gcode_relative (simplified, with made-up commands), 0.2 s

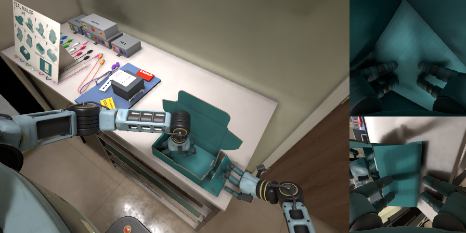R 492 -172 901, -5 79 -61, 4 -61 -79, 52, tips 19 -34 117, 19 34 117, -19 33 117, -19 -34 117. L 478 32 866, 0 0 -100, 69 -72 0, 33, tips 18 24 109, 19 -24 109, -19 -24 109, -19 25 109. Base. Camera 177 -160 1591, 49 36 -80, 62 -78 3

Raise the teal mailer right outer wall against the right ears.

T1 G91 G1 X-0.8 Y7.6 Z0.7 A0.6 B0.1 C-0.1 S52.4
T1 M100 (thumb) 0.0 1.1 -0.1
T1 M100 (ring) 0.0 1.1 0.0
T2 G91 G1 X0.0 Y0.0 Z0.0 A0.0 B0.0 C0.0 S36.0
T2 M100 (index) 0.0 0.2 -1.0
T2 M100 (ring) 0.0 -0.5 -1.0
